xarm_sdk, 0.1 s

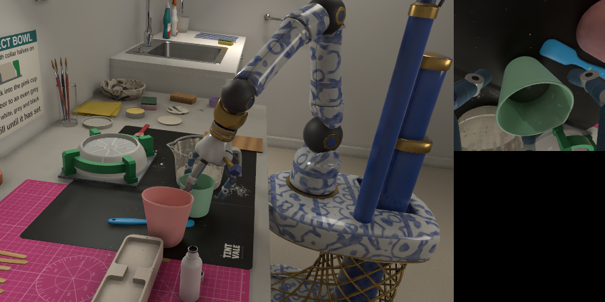R 382 241 72, 27 0 -96, 95 14 27, 105, tips 0 -60 147, 52 30 147, -52 30 147. Base. Camera 294 1059 549, 3 -91 -41, -99 -8 10
arm.set_servo_cartesian([381.6, 241.2, 71.9, 164.2, 2.3, 97.7])
arm.set_gripper_position(625)
arm.move_thumb(0.0, -59.9, 147.0)
arm.move_index(52.4, 30.4, 146.9)
arm.move_middle(-52.4, 29.9, 146.9)
base.move(0.0, 0.0, 0.0)

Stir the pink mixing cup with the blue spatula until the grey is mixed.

arm.set_servo_cartesian([374.4, 240.9, 97.6, 164.3, 2.3, 97.7])
arm.set_gripper_position(628)
arm.move_thumb(0.0, -60.1, 147.0)
arm.move_index(52.4, 30.5, 146.8)
arm.move_middle(-52.6, 30.0, 147.0)
base.move(0.0, -0.1, 0.0)
